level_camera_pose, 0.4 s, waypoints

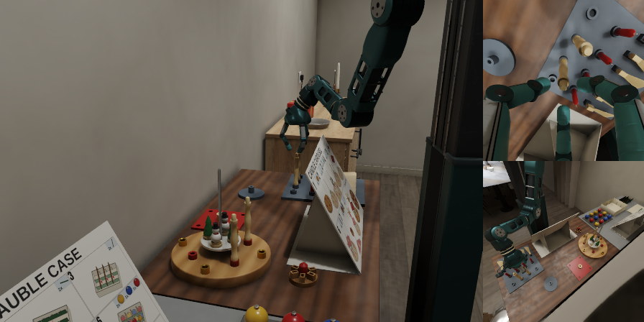R 206 436 1588, 0 100 0, 97 0 -25, 39, tips 0 -28 153, 24 14 153, -24 14 152. Base. Camera 612, 0 29 96, 100 1 0
R552609647500600500597500475039t500500500i500500500m500500500 B500500500

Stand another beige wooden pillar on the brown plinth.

R552611647500600500597500475032t500506500i494497500m504498501
